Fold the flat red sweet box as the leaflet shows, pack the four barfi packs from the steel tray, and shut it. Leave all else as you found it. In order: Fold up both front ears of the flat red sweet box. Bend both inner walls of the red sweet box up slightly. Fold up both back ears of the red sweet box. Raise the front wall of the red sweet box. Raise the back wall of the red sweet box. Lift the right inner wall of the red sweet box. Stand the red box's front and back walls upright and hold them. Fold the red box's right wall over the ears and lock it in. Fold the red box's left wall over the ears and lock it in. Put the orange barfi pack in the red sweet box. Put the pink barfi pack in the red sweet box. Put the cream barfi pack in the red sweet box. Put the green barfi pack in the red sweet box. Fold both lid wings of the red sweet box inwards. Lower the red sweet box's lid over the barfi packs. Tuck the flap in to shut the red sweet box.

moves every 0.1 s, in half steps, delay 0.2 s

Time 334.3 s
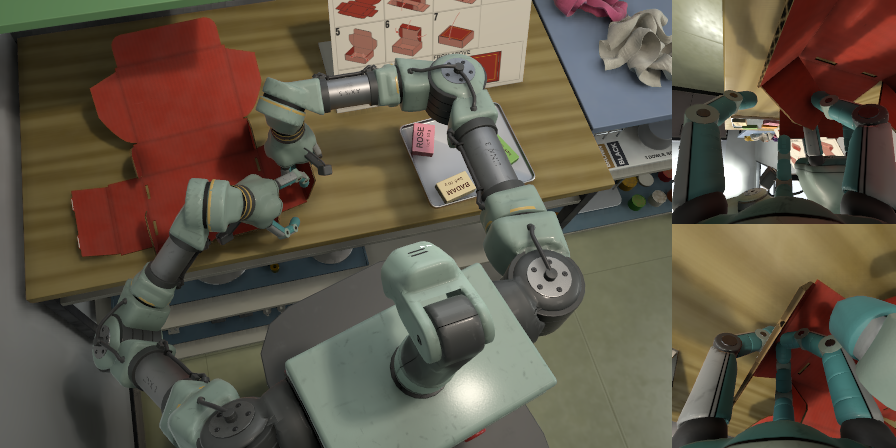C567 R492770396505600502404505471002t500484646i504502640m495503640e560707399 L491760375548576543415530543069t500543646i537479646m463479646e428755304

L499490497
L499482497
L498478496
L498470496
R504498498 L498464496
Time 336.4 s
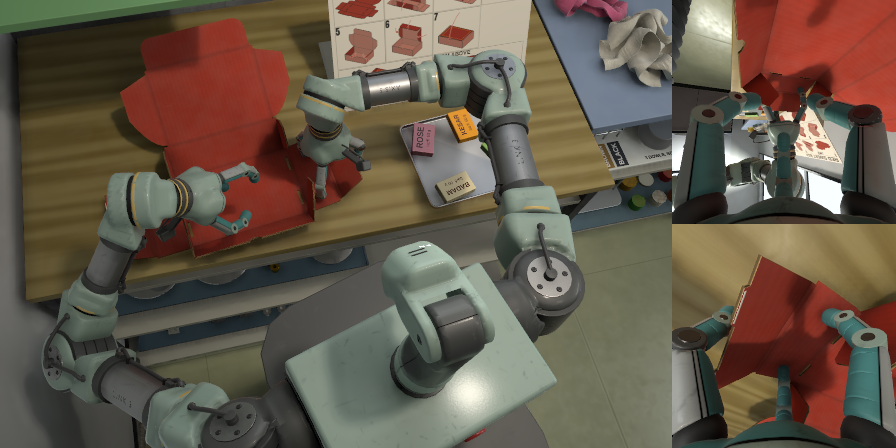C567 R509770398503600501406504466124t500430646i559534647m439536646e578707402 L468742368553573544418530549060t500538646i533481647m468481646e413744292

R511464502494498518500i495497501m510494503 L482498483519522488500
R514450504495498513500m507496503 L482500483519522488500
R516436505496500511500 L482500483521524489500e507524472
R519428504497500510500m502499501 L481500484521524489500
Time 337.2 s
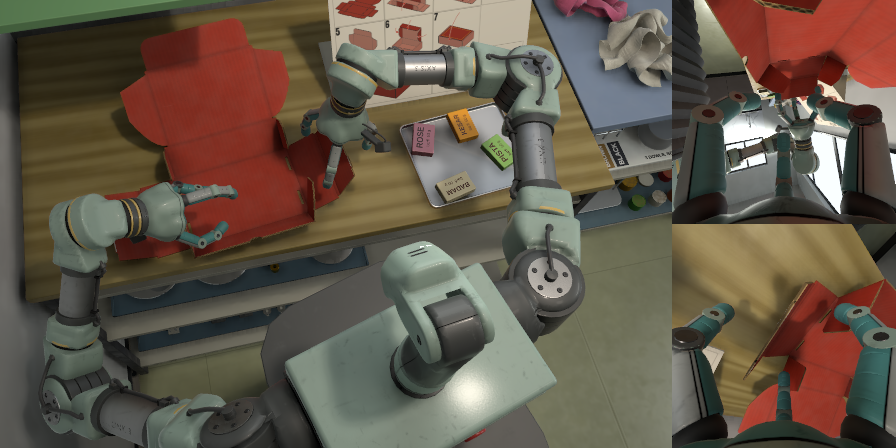C567 R512754399487599496407486465121t500432647i559534646m441534647e591701401 L461742362574553541440525576060t500538646i533481647m468481646e413751280

R428460437506458490500 L481500484521522489500
R407478417508454486500 L480500483521522489500
R398496401505458484500 L481498484521522489500
R403512394502464485500 L483498485518520490500
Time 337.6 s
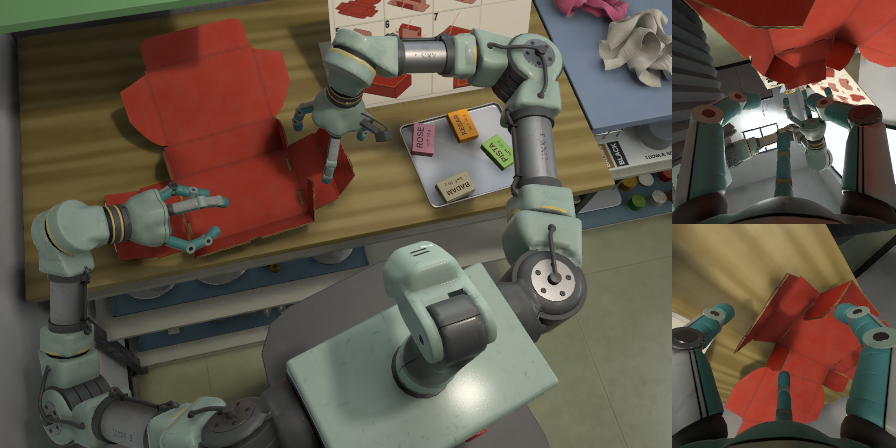C567 R505745393490599495415489449121t500432647i559534646m441534647e577694402 L458742359583543536452519586060t500538646i533481647m468481646e413752277

R407520394499470486500 L489498487515518490500
R414522398498474487500 L494498490511514493500
R430518417499480490500 L497498494508510495500
R452512439499486495500 L499496495505506499500
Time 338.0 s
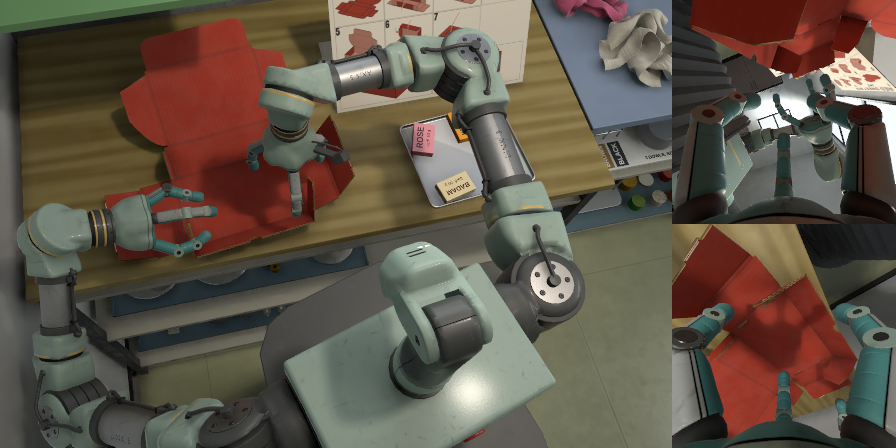C567 R487747375500600495427497432121t500432647i559534646m441534647e552692397 L455741357589534530464513592060t500538646i533481647m468481646e413752276

R475506467 L499496497503504499500
hold
R502498497500500500500 L504498500500500500500
R503498499
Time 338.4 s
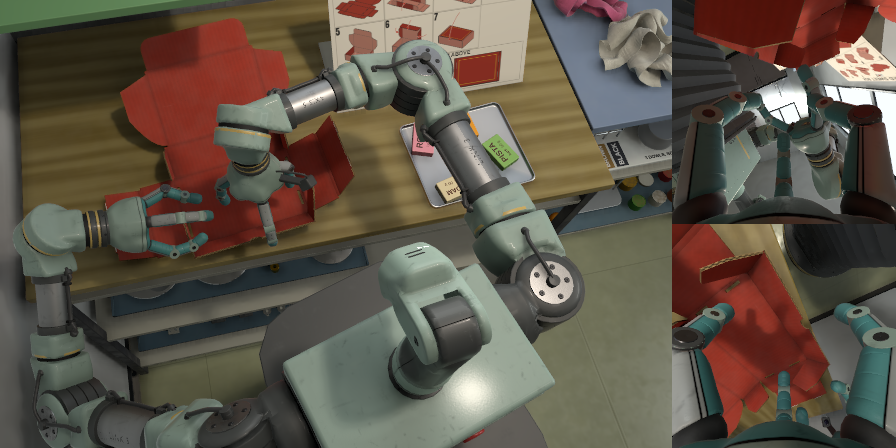C567 R479749365505600495433500426121t500432647i559534646m441534647e542693394 L454741356591531528468510594060t500538646i533481647m468481646e412752277

hold
hold
hold
R504496500
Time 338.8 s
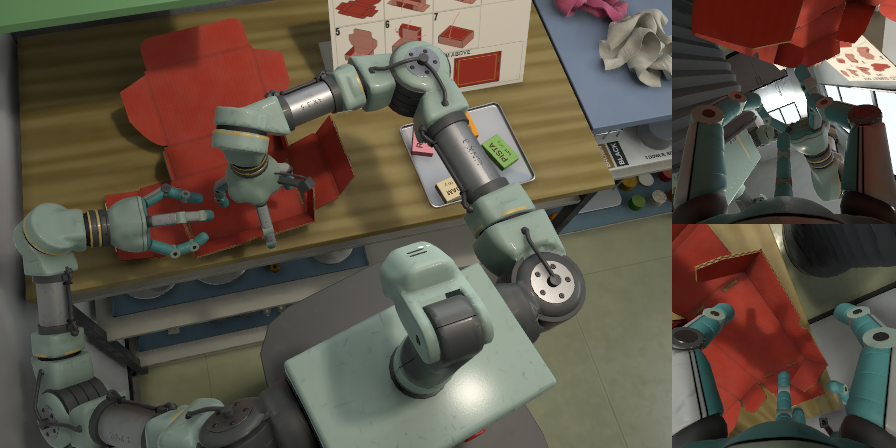C567 R479750365505600495433500426121t500432647i559534646m441534647e541693393 L454741356591531528468510594060t500538646i533481647m468481646e412752277

R507496500
R507496500
hold
hold
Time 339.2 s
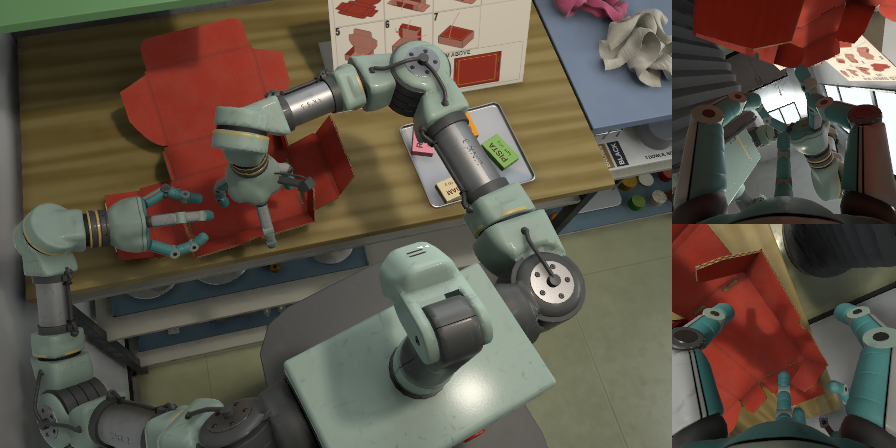C567 R479749365505600495433500426121t500432647i559534646m441534647e542693393 L454742356591531528468510594060t500538646i533481647m468481646e412752277

hold
R501510498500496500500 L501498498
R498528499500494500500 L500498500
R497560498500494500500 L497502501500502500500
R497586498500496500500 L498508503
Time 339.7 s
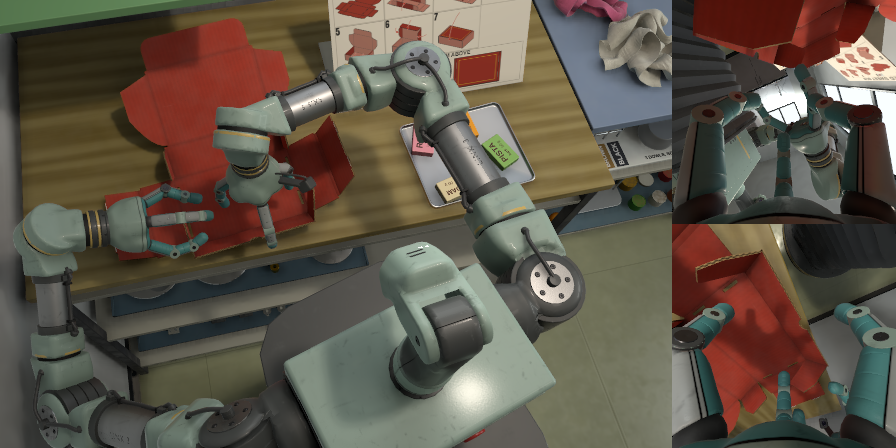C567 R479750365505600495434500425121t500432647i559534646m441534647e542693393 L454742356591531528468510594060t500538646i533481647m468481646e412752277

R499596497 L499514506
R501590498 L500518507
R501572498 L500518507
R504558498 L503518506
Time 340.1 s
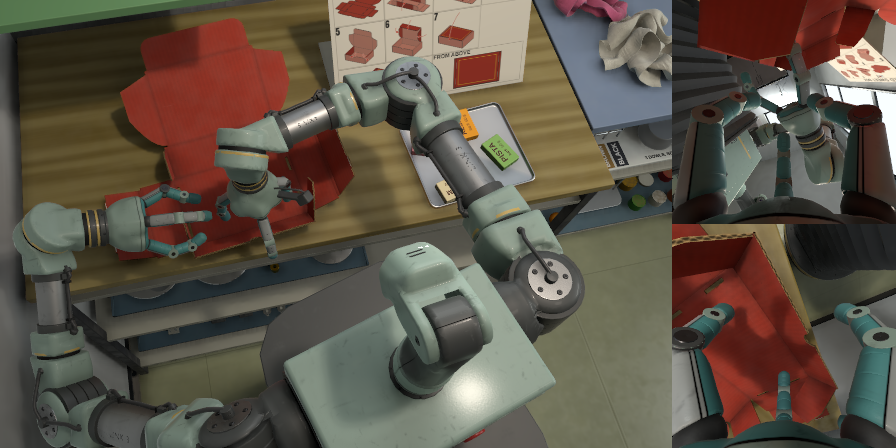C567 R478767365506600495435500424121t500432647i559534646m441534647e541704393 L453744357591531527469510594060t500538646i533481647m468481646e412752277

R504544498 L503516506
R504538498 L503514506
R505536499 L500520516
L494524529
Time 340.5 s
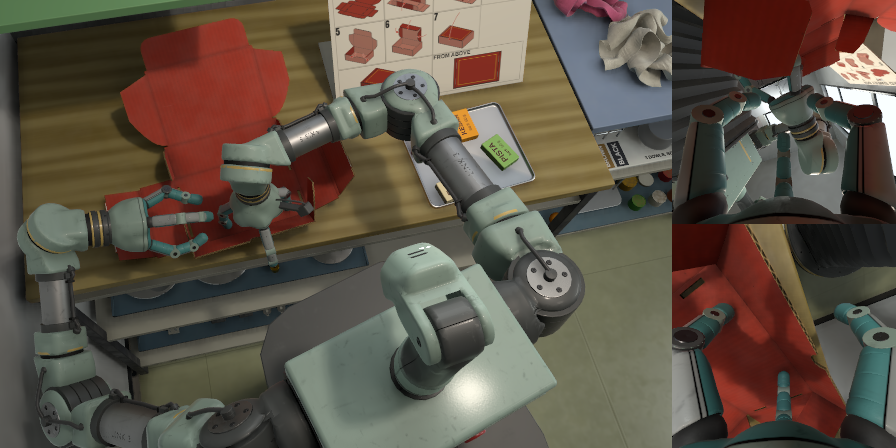C567 R478773365502600496435498424120t500432647i559534646m441533646e542709393 L453747358591531527469510594060t500538646i533481647m468481646e413753278

L486520543501496498500
Rm500502502 L481508552501492498500
Rt500502500 L479504555501490498500
R506528501m500502502 L479508555501490498500
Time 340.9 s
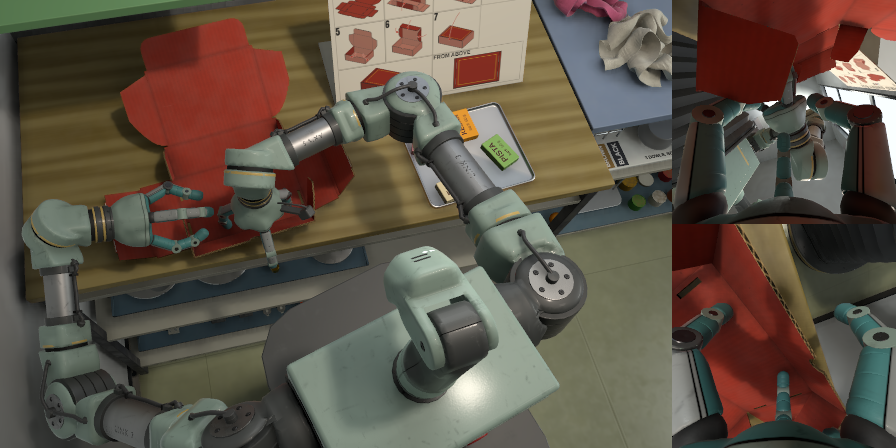C567 R478774364501600498435499424120t500431646i559534646m441533645e542709393 L452750364591530529467510594059t500538646i530479647m468481646e414752282

R505516503m499503502 L480514549501490498500i504502500
R503500506 L483516541501490498500i505503500
R496490523t500501501m499502502 L491512527i507503500
R488482544
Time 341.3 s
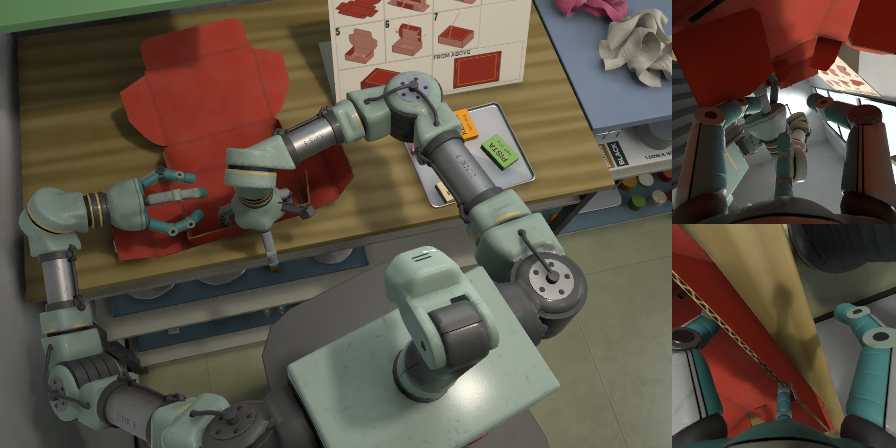C567 R478773365501600498435499424120t500432646i559534646m442534646e542709393 L448751372590529533463511592057t500538646i528480646m468481646e415751287

R479482564t500499500m497500501 Li509502501
R476488572m499499500 Li510503501
R482504559m500498499 Li511503501
R488522540 Li512503501
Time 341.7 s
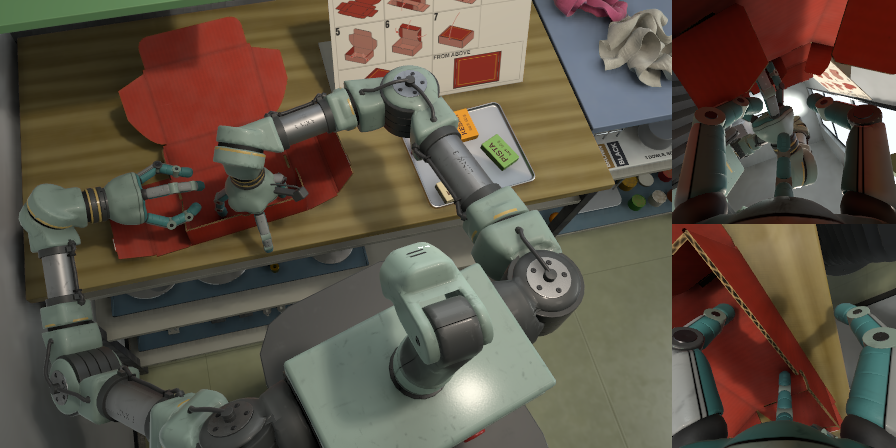C567 R474771375505600495435499424121t500432647i559534646m440536648e540706393 L447752375589529535461511591057t500538646i528481646m468481646e415751288

R496532519m500499499 Li512502501
R502538508 Li513502501
R505538503
Rm494498501 Li512499500
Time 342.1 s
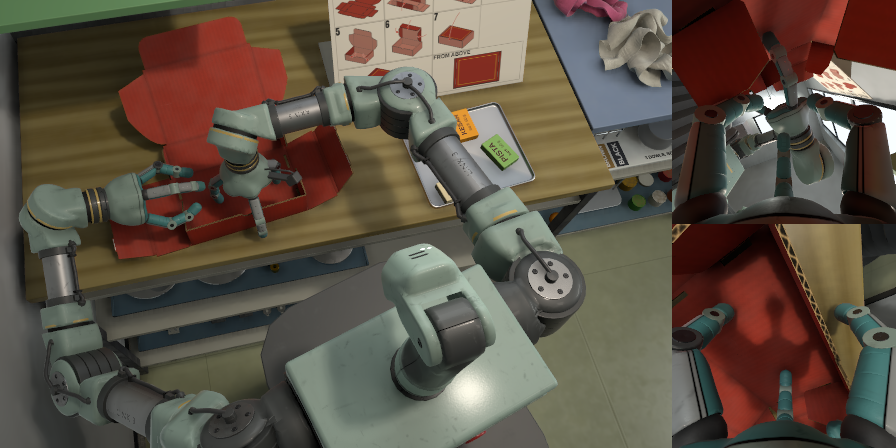C567 R472773379502600496436498423118t500432646i559534646m445536645e540707392 L448752374589529535461511591058t500538646i531483647m468481646e415750288

L499508502i512498500
R505532503m492498502
Rt500501501m491498502 Li512497500
Rm490497502
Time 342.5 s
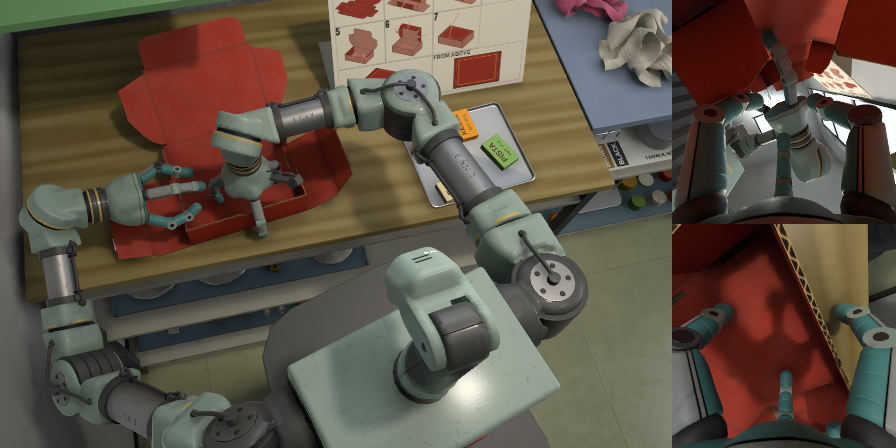C567 R472773379501600497436498423119t500431646i559534646m446535645e540708392 L448751374589529535461511591058t500538646i532483646m468481646e415750289

Rm489497501 L499506502e507510500
Rm488497501 L498492503495496497500i513496501
Rm487497500 L494476510485492494500
Rm486497500 L487464530471484485500
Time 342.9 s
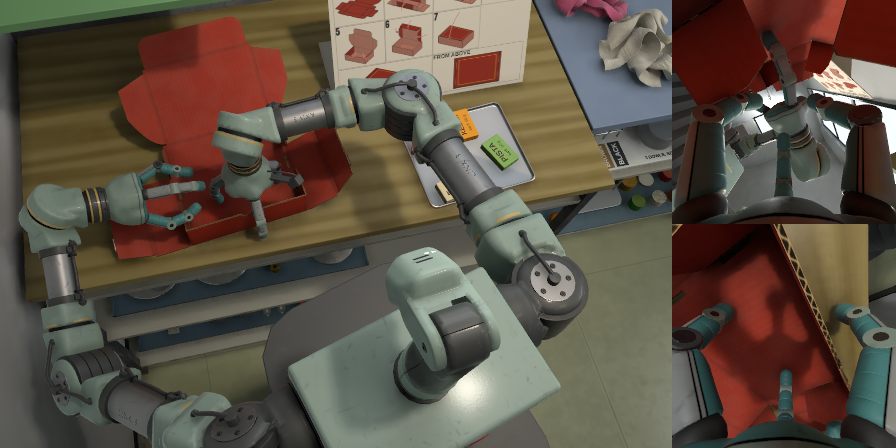C567 R472773379500600497436498423118t500431647i559534646m446535646e541708393 L447751374589530535460511591060t500538646i534482646m468481646e416751289

Rm487497500 L481458552458476480500i505499500
Rm488499500 L476464572445468475500i498500500
Rt500502501 L474472584440464472500i492501499
Rm496499501 L474482591437462470500i490502499
